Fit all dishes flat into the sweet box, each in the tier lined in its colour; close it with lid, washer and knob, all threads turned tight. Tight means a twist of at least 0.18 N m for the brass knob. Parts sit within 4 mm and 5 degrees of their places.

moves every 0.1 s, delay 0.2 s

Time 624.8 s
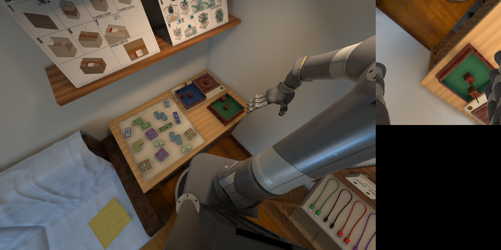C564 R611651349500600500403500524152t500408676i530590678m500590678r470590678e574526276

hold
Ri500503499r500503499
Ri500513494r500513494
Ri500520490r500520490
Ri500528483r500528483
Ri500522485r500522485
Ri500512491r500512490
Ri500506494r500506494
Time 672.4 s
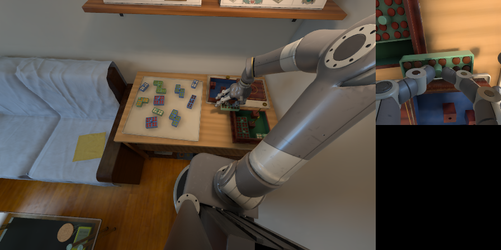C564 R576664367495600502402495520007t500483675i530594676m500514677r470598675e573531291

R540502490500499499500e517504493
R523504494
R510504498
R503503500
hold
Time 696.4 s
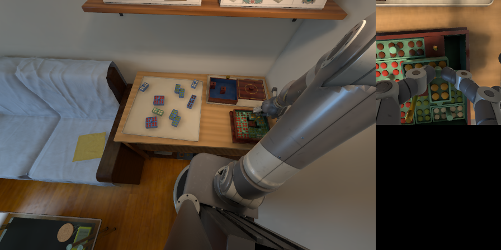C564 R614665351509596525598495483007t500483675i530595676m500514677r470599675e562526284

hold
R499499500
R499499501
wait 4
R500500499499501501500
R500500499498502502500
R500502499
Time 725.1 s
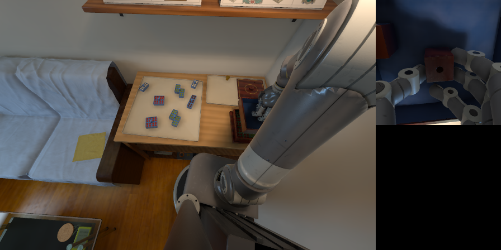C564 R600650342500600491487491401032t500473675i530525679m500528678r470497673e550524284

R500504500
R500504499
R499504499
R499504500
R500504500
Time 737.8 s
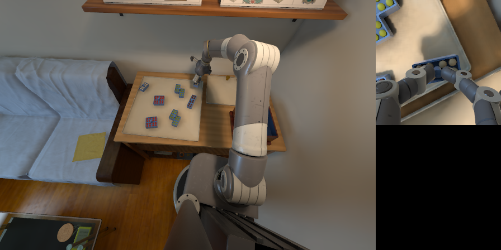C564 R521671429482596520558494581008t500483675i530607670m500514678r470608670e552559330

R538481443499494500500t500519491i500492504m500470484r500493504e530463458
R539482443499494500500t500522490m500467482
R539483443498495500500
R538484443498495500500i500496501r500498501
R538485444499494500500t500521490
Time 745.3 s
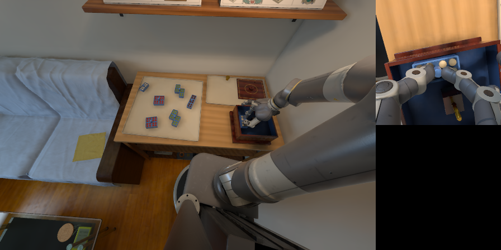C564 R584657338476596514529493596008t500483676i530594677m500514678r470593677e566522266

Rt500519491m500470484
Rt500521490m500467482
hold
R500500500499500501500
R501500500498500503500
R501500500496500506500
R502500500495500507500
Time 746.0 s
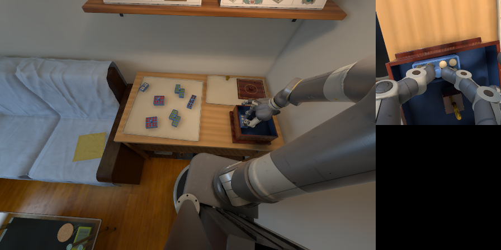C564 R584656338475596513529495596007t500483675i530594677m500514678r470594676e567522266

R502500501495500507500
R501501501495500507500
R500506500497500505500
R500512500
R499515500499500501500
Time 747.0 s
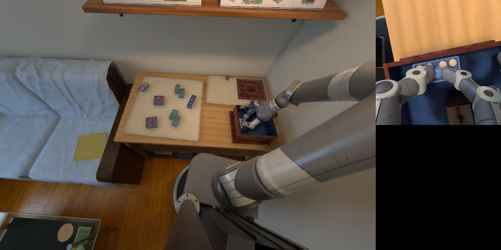C564 R584666338461592504528508596007t500483675i530594677m500513677r470594676e583530274

Rt500522490m500469484
hold
hold
R503506500
R503504500
R503499500
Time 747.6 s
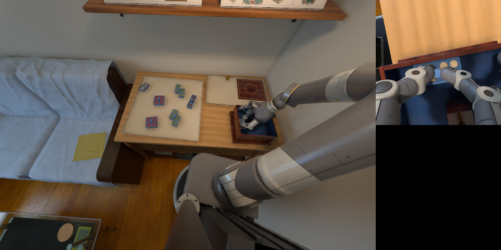C564 R584667338462592504529508596007t500482675i530594677m500512676r470594676e584530275

R502494500
R500488500
R499482500t500517493i500499500m500475488r500499500
R499482500t500511496i500497501m500483493r500498501
R500486500i500499500m500484493r500499501
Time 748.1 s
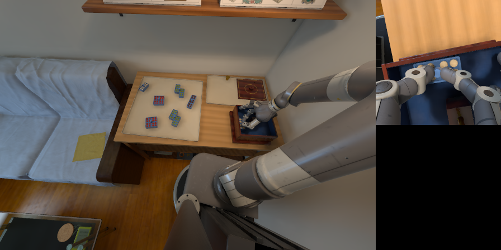C564 R584663338462592504529508596007t500483675i530594677m500513677r470594676e580527272

R500491500t500514494i500501500m500480491r500501500
R500496500t500516493i500502499m500477489
R500498500t500518492m500474487
Rt500520491m500471485
Rt500522490m500468483
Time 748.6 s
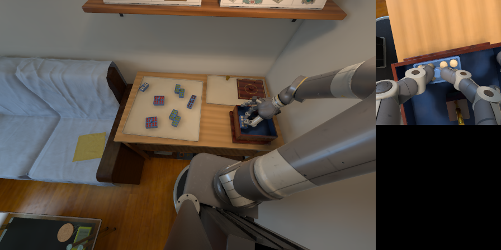C564 R584658338462592504528508596008t500482676i530593677m500513677r470593677e577526271

hold
hold
R501500500501500501500
R501500501501500503500
R501500501501499504500
R500501501501499504500
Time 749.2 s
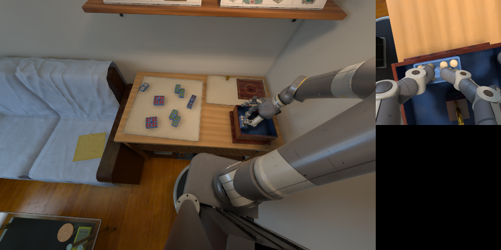C564 R584657338461592505528507596007t500482676i530594676m500513677r470594677e578526271

R499505501
R500510500
R500514500
R499517500
R499517500
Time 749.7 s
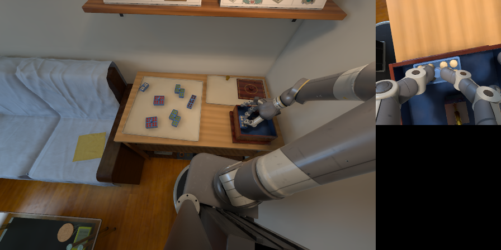C564 R584660338457590505527508596007t500482676i530594676m500513677r470594677e583529273

R500516500e514508503
R500511500e511506501
R502507500501500500500e506503501
R502508500
hold
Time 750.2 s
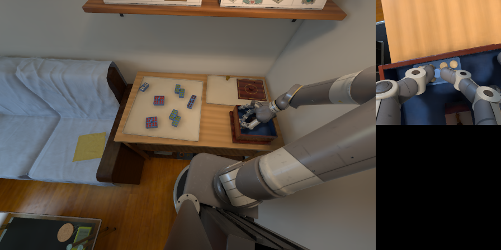C564 R584667339456590505527508596007t500482676i530594676m500512677r470594677e588531275

hold
R502506500
R503504500
R503500500
R502494499
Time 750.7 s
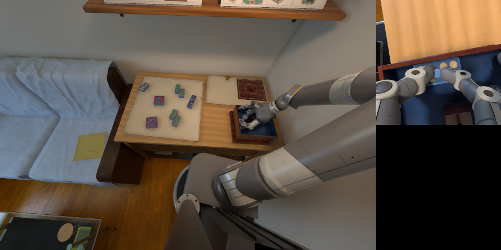C564 R584667339456590506527507596007t500482676i530594676m500512677r470594677e588531274

R500488500
R499483500
R500483500
R500486500
R500491500
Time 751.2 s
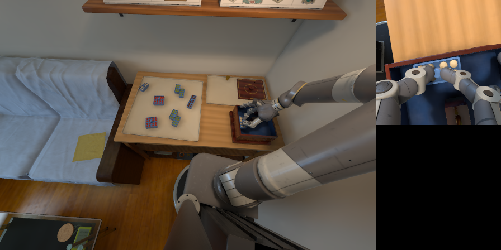C564 R584660338457590506527507596007t500482676i530594676m500513677r470594677e583528272

R499496500
hold
R500499500
hold
hold
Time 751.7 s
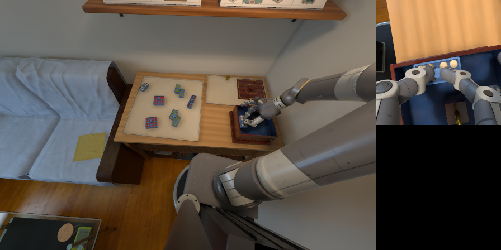C564 R584658338456590506527507596007t500482676i530594676m500513677r470594677e581528271

R500502500499500499500
R499504500499500497500
R498508501498500495500
R499513501498500495500
R499515500499500497500
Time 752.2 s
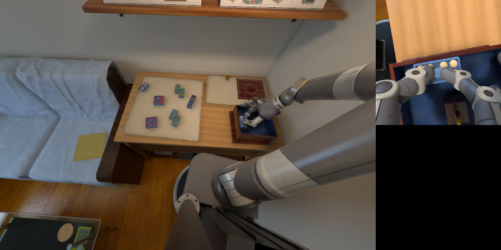C564 R584660338460592504527508596007t500482676i530594676m500513677r470594677e580527272

R500515499t500520491m500471485
R500511499t500521491m500470484
R500506500t500520491m500471485
Rt500518492m500474487
Rt500512495i500498501m500482492r500498501
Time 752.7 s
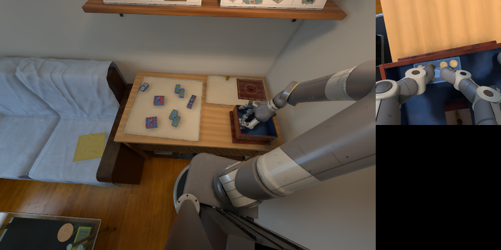C564 R584666338463593503527508596007t500482676i530594676m500513677r470594677e583529275

Rt500510496i500499501m500485494r500499500
hold
R500500500500500499500t500508497m500489495r500501500
Rt500503499m500496498r500501500
Rt500499500m500501500
Rt500498500m500502500
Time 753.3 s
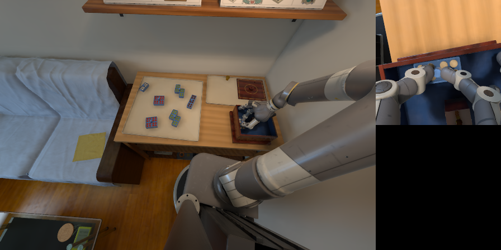C564 R584666338464593503528508596009t500482676i530593677m500514677r470594677e583529275

Rt500497500i500500499m500503500
Rt500496500m500504500
Rm500503500
Rt500498500i500513494m500504500r500513494
Ri500521489r500519490
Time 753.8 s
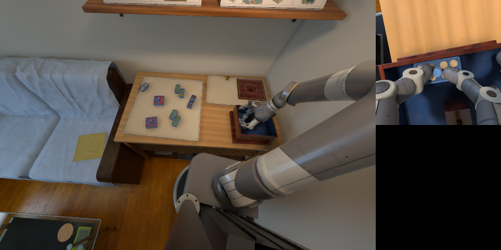C564 R584666338464593503528508596018t500477676i530593677m500518677r470594677e582529275

Ri500523487r500518489
Ri500513492r500513491
R500500501500501500500i500512492m500501501r500511492
R500500502501502500500i500510493r500509493
R500499499502505499500i500510492r500507494
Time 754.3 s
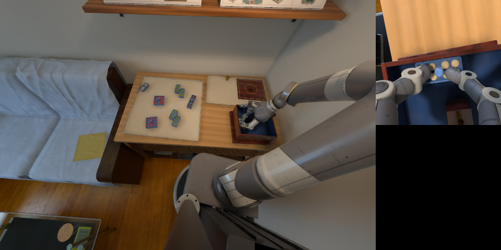C564 R584666338464593503528507596021t500477676i530615665m500521678r470617664e582529275

R500498498504507498500i500506495
R499497498505508498500r500505496
R499495497506508498500r500502498
R500491498506506498500
R499489499504504498500t500499500i500501499m500501500
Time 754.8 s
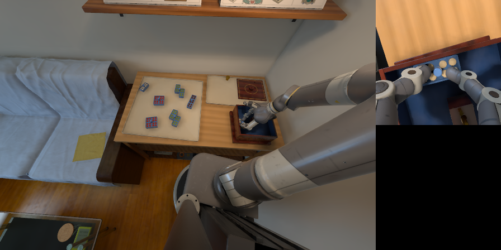C564 R584665338467593515540499592022t500477676i530623658m500521678r470624658e577526269

R497490500502501499500r500501499
R495491501501499500500i500501499
R483492503500496501500t500499500i500502498
R469493507500493502500
R453495511501489502500
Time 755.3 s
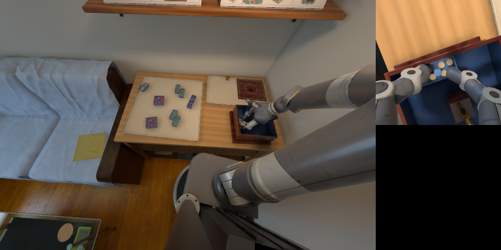C564 R580659338469593519540495591023t500476676i530623659m500522678r470624657e569523266

R442498513501487502500
R436503514501486503500
R434507515501485503500
R434510515500485504500e514509523
R434512515500485504500i500503497e517513530
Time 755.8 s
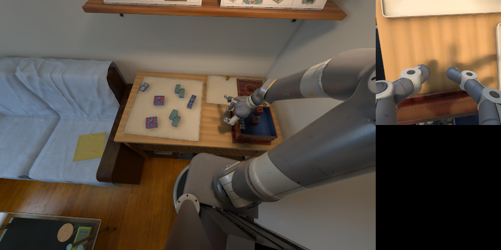C564 R549660345462592512517495598024t500475676i530623659m500522678r470624657e566523271

R434513515501485504500e514515537
R434514515501485503500
R433515515500485503500
R433516516500485503500
R434516516500485503500
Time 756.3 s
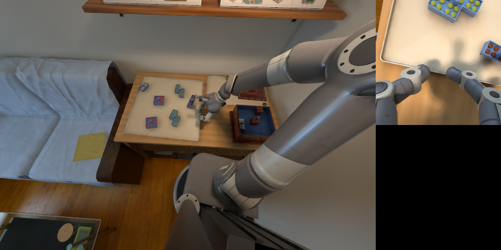C564 R512667352455589498488496599024t500475676i530622659m500522678r470624657e570531293

R436515515500486503500
R444514513500488503500
R456513511500491503500
R472510507501494502500
R487507504501497501500
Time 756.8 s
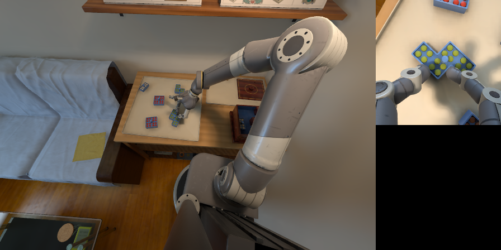C564 R482674358453587486466496594024t500475676i530622659m500522678r470624657e563543313

R497503502
hold
hold
R500500500
R500501500
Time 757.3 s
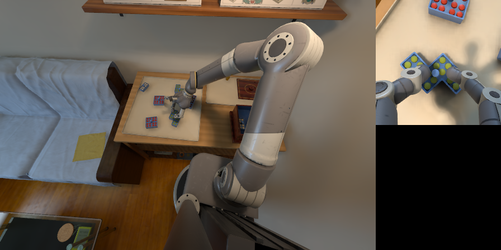C564 R477677360452587485462495592024t500475676i530622659m500522678r470624657e559548320

R500503500
R501506500
R501512499
R501516499t500505500i500502498m500495500
R500514500m500494500
R500508500t500505500m500494500
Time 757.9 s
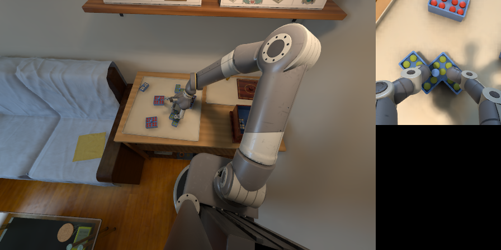C564 R477681360452587485462495592024t500475676i530622659m500522678r470624657e559551322

R500504499t500505500m500494500
Rt500501500m500494500
Rt500499500m500498500
R500501501t500508497i500502498m500487494r500498502
Rt500517493i500498501m500475487r500493506
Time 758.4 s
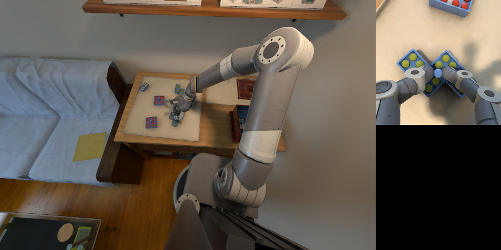C564 R477684359452587485462495592012t500481676i530621660m500516679r470624657e559552324

Rt500523489i500494504m500467481
R501499500i500493506m500468482r500492506
R502490499t500519492i500495504m500471485r500492506
R505480498t500513495i500496503m500479490r500492506
R517474496500499501500t500510496i500496503m500484493r500492505
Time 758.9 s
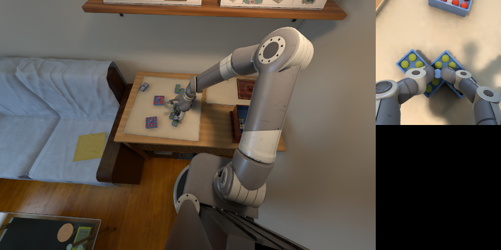C564 R477684360452587485462495592007t500483675i530612667m500513678r470617663e559552323

R532473493500497501500r500492505
R548475490500496500500t500513495m500480491r500492505
R559477487500495500500t500515494m500477489r500492505
R564478486499495500500t500517493m500473487r500492504
R566480485499495500500t500519492m500470485
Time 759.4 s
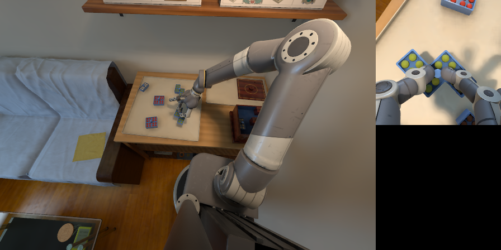C564 R493670356453587484458494591008t500483675i530608670m500514678r470604672e570541308

R567481485499494500500t500521490m500468482
R567482485499494499500r500496501
R567483485498494499500r500497501
R567484485498495500500
R568485485499495500500
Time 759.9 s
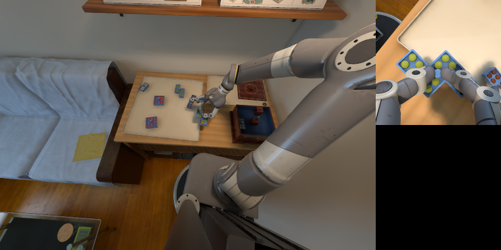C564 R530659348455587479449494586007t500483675i530608670m500513678r470595676e580533289

R568486485499494499500
R567489485499494499500e516502485
R567493486499494499500
R567497485499495500500
R565500486499495500500
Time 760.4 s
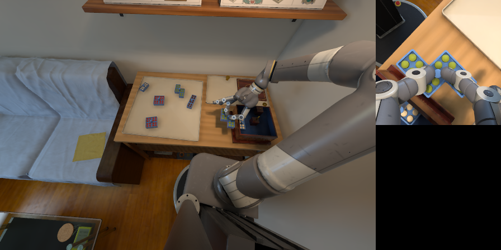C564 R566652340457587475441494581007t500483675i530608670m500513678r470595676e587533279

R557502488499495499500
R546503490499496499500
R529504493
R514504497499499499500
R505502499
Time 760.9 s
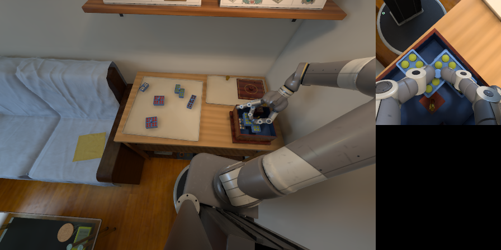C564 R596653333459587471435495576007t500483675i530608670m500513678r470594676e596537277

hold
hold
R500500500
hold
R500502500
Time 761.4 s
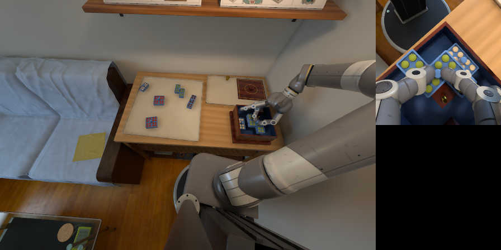C564 R598654333460587470435496576007t500483675i530608670m500513678r470594676e597538278

R500504500
R500509500500501500500
R500513500500502500500
R500516500
R500517500
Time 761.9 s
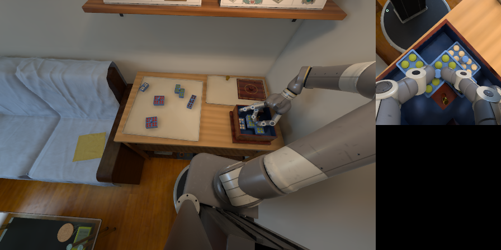C564 R598657333459587471436496577007t500483675i530608670m500513678r470594676e598539279

R500516500
R500515500
R500510500
R500505500
hold
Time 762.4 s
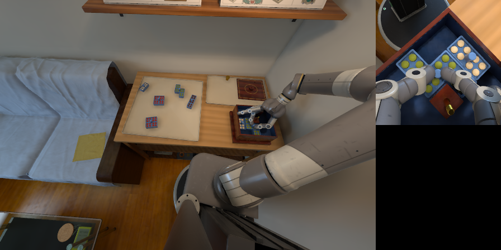C564 R598666333459586471436496577007t500483675i530608670m500513678r470594676e602543281

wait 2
R500500500t500511496m500483493
Rt500501500m500499500
Rt500498500m500501500
Rt500497500m500502500
Rm500502499
hold
Rt500498500
hold
R499495500t500494500i500506496m500505500r500511494
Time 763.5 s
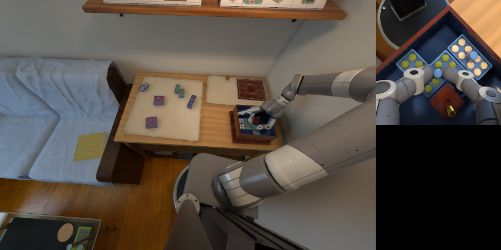C564 R598666333459587471436496577014t500480675i530608670m500517677r470594676e602543281

R498485501t500493500i500511492r500520489
R492479504501500500500t500496501i500512491
R481479508501500499500t500499501i500511491m500502501r500515491e486488494
R467484513502500497500i500506495r500512491
R452491520503501496500t500501500i500505496r500509492
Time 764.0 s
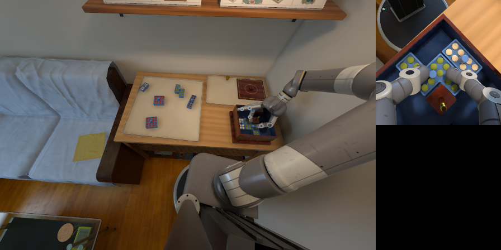C564 R594659335460587472436495577024t500474676i530620662m500522678r470615665e598539279

R442497524503501496500r500505495
R438501526504500496500r500503497
R438504526504501496500i500503497r500503497
R437506526504501496500r500503497
R436508527505501496500r500506495
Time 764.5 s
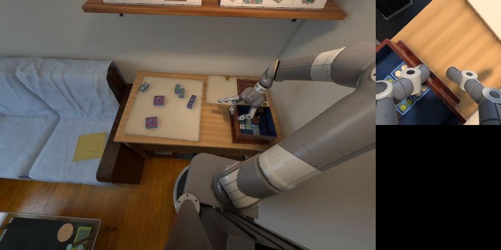C564 R564657347467592478436496577024t500475676i530623659m500522678r470619662e585534285

R436509527505501496500r500507494
R437509526505501496500e481505526
R437509527505500496500e479507528
R436509527505500496500e475509530
R436510527505501495500e470511531
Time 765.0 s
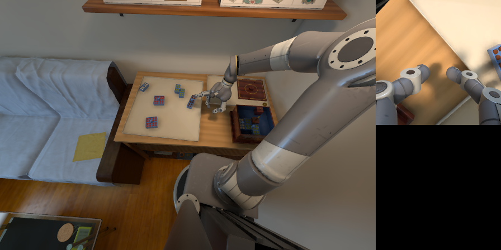C564 R533662360475595484437496578024t500475676i530622659m500522678r470624658e576535296

R437511527505501495500
R437510528505501496500
R437510528505501496500
R436511527505501496500
R436511527505501495500
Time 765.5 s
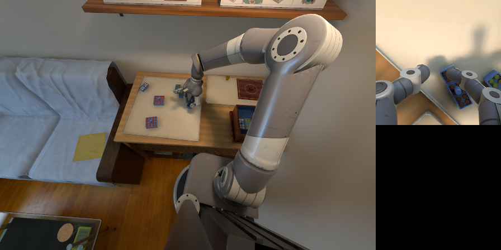C564 R498667375483598491438496578024t500475676i530622659m500522678r470624657e558542313

R437510527506500495500
R437510527506500495500
R438510527505501496500
R443510526505501496500
R453509523505500496500
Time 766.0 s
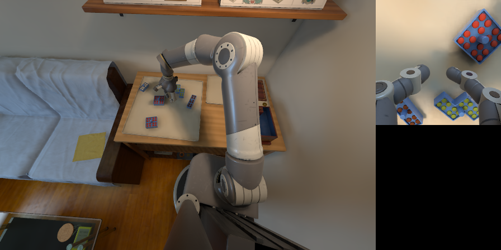C564 R463673389492600499438496578024t500475676i530622659m500522678r470624657e532555326

R467507516
R482505509502500499500
R493504505
hold
R500500501501500500500
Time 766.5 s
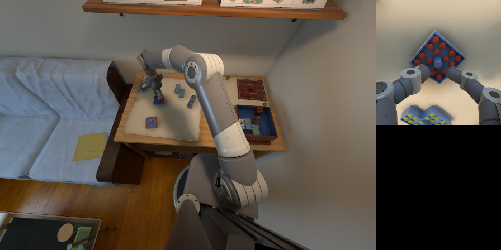C564 R444677397497600503438496579024t500475676i530622659m500522678r470624657e511571331

hold
hold
hold
R501503500
R501507499
R501513499
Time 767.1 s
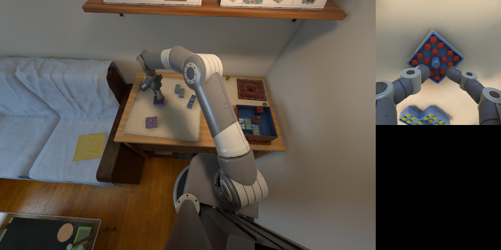C564 R444677398497600504438495578024t500475676i530622659m500522678r470624657e511570330

R500516499500501501500t500504500i500502498m500495500
R500513500t500505500m500494500
R501508500500500500500t500505500m500494500e502505504
R500504500t500505500i500503497m500494500
Rt500505500m500494500
